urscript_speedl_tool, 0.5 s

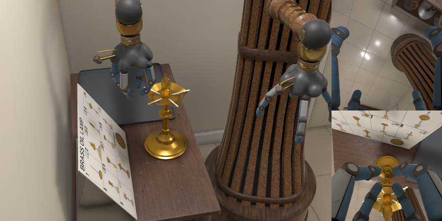R -109 829 1121, 0 100 0, 36 0 93, 40, tips 0 -30 178, 30 0 179, 0 30 179, -29 0 179. L 402 845 1006, 0 100 0, -99 0 15, 195, tips 0 110 179, 110 0 179, 0 -110 179, -110 0 179. Base. Camera 1134, 0 63 77, 100 0 0

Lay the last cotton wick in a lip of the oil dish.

speedl(in_tool([0.052, 0.196, -0.078, 0.00, 0.00, 0.83]), a=5) # right
rq_move(202) # right
set_thumb([0.000, 0.000, 0.000]) # right
set_index([0.000, 0.000, 0.000]) # right
set_middle([0.000, 0.000, 0.000]) # right
set_ring([0.000, 0.000, 0.000]) # right
speedl(in_tool([-0.001, -0.001, -0.001, 0.00, 0.00, 0.00]), a=5) # left
rq_move(0) # left
set_thumb([0.000, 0.000, 0.000]) # left
set_index([0.000, 0.000, 0.000]) # left
set_middle([0.000, 0.000, 0.000]) # left
set_ring([0.000, 0.000, 0.000]) # left
set_base([0.000, 0.000, 0.000])
